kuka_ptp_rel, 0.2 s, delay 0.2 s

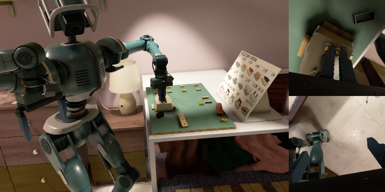R joints 10 107 11 123 -65 97 -145, 307 -370 275, 0 0 -100, 0 -100 0, 110. L joints 71 92 -82 139 -98 81 8, 276 336 86, 0 -1 -100, -63 -78 0, 10. Torso joints 385. Base. Camera 901 -714 603, -53 76 -38, 83 55 -6

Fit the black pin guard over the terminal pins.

L: PTP_REL {A1 2.66, A2 -0.02, A3 3.67, A4 0.40, A5 4.84, A6 4.45, A7 0.61}
